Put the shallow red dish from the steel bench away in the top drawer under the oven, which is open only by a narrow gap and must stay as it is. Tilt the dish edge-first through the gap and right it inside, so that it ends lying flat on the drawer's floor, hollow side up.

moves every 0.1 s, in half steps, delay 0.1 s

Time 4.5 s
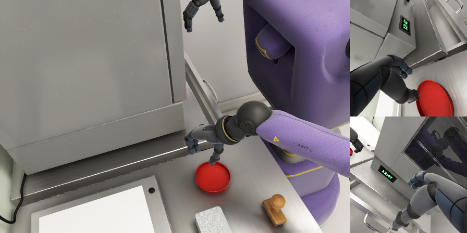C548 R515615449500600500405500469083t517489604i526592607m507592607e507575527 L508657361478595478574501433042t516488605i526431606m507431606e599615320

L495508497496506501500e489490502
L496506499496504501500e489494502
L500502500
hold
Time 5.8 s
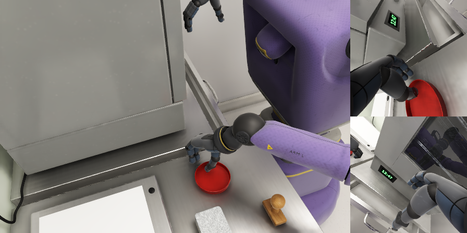C548 R515614449500600500405500469083t517489604i526592607m507592607e507575527 L507668363476594475571500430028t517482605i526438607m507438607e597616321

Lt500496500i500505500m500505500
Li500505500m500505500
Lt501496500i500505500m500505500
Lt501495500i500505500m500505500
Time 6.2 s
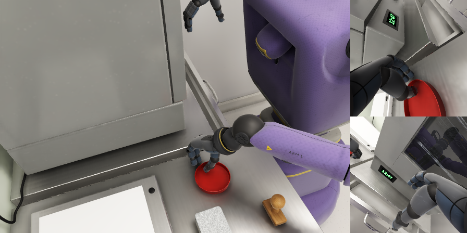C548 R515614449500600500405500469083t517489604i526592607m507592607e507575527 L507668363476594475572500430020t516479606i526444607m507444607e597617321

Lt501495500i500505500m500505500
Lt501495500i500505500m500505500
Lt501495500i500505500m500505500
Lt501494500i500505500m500505500
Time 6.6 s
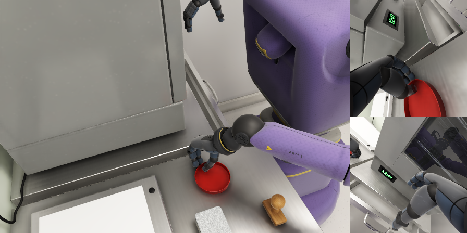C548 R515614449500600500405500469083t517489604i526592607m507592607e507575527 L507668363476594475572500430010t516476606i526450607m507450607e597617321

Lt501494500i500504500m500504500
Lt501494500i500503500m500501500
Lt501496500i500501500m500501500
L504498501t502488496i500507496m500504498
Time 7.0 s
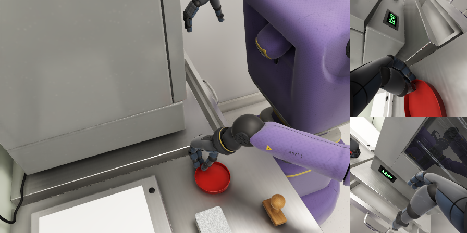C548 R515614449500600500405500469083t517489604i526592607m507592607e507575527 L507668363476594475571500430002t516472606i526454607m507454607e597617321

L504486503t503479491i500514492m500508496
L506470509t504472486i500519488m500511494
L516448534502500500500t503475488
L529436559503500496500t501481492i500514492m500509496
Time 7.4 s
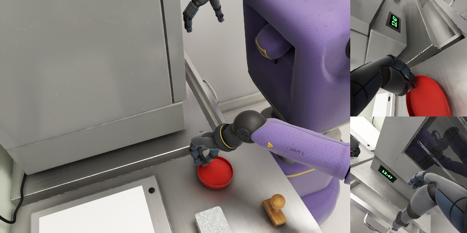C548 R515615449500600500405500469083t517489604i526592607m507592607e507575527 L508664364476594475572500430000t517467605i526455606m507455606e597616321

L533446582507502493500t501483493i500513493m500508496e476482506
L530468598511502488500t501480491i500515492e459486510
L524486605513502486500t502477490i500516491m500509496
L517496607515502487500t502475488i500518489m500510495
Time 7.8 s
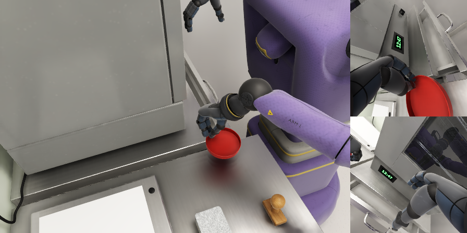C548 R515614449500600500405500469083t517489604i526592607m507592607e508575527 L515656382482597481571500429000t517468605i526456606m507456606e593612322

L511502608515502487500
L507504609513502486500
L499506608515504487500e422510546
L493510607515504487500t501477490i500516491
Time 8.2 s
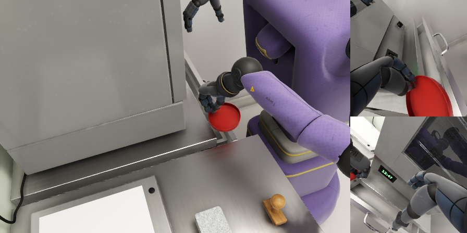C548 R515615449500600500405500469083t517489604i526592607m507592607e507575527 L517657405492599491570500428000t517468605i526456606m507456606e578614328

L489510608515502487500t500482493i500512493m500507497
L485510605513502486500
L481508594513502488500
L482508580512502490500
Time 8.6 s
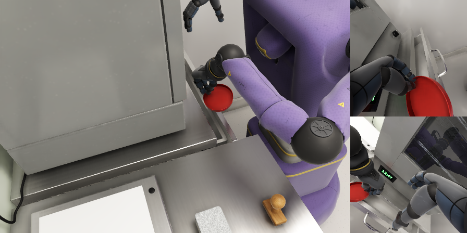C548 R515615449500600500405500469083t517489604i526592607m507592607e507575527 L514659427502600502568500427000t517468605i526456606m507456606e562618341

L483506564510502492500
L486504548507502493500e472504537
L493500527e484498521
hold
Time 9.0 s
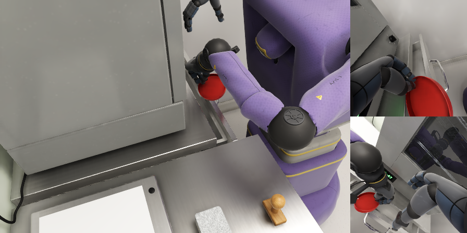C548 R515614449500600500405500469083t517489604i526592607m507592607e508575527 L511661440508599508567500426000t517468605i526456606m507456606e554621351

hold
hold
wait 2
L502498498
hold
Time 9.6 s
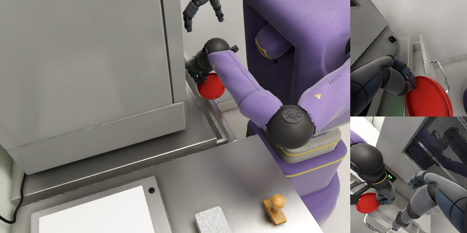C548 R515614449500600500405500469083t517489604i526592607m507592607e508575527 L511661440508599508567500426000t517469605i526456606m507456606e553620352

hold
hold
Le498488500
Le496464499
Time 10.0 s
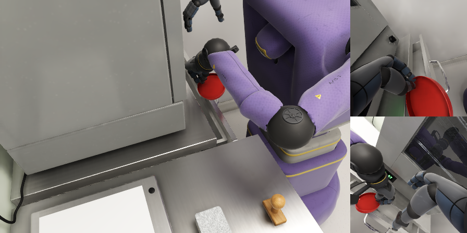C548 R515614449500600500405500469083t517489604i526592607m507592607e507575527 L511661440508599508567500426000t517469605i526456606m507456606e553620352

Le494446499
Le494440501
Le495440505
L502496502e494440511
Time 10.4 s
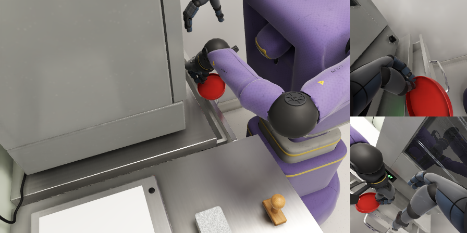C548 R515615449500600500405500469083t517489604i526592607m507592607e507575527 L511661440508599508567500426000t517469605i526456606m507456606e553611351

Le495440513
Le497442514
Le497456516
Lt499482492
